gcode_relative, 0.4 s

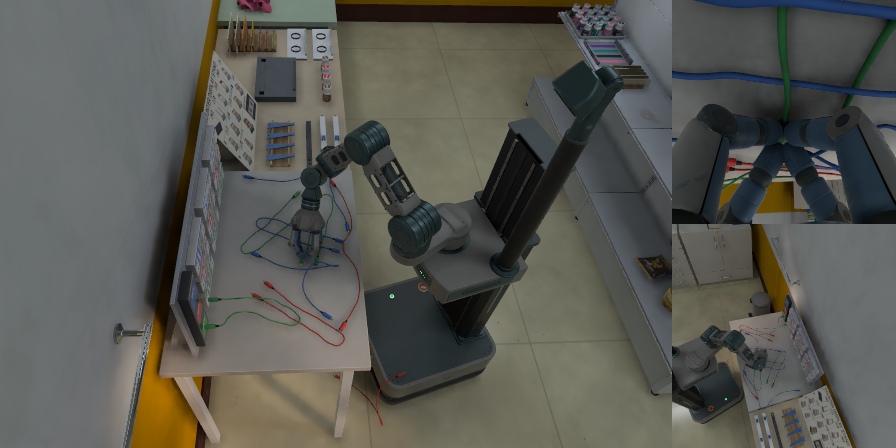R 490 -122 824, 29 52 -80, -33 84 43, 6, tips 0 -15 154, 14 0 154, 0 9 152, -10 0 152. Base. Camera 750 764 2189, -23 -57 -79, -94 33 4

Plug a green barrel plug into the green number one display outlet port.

G91 G1 X1.2 Y-2.9 Z19.8 A0.0 B0.0 C-1.0 S0.0
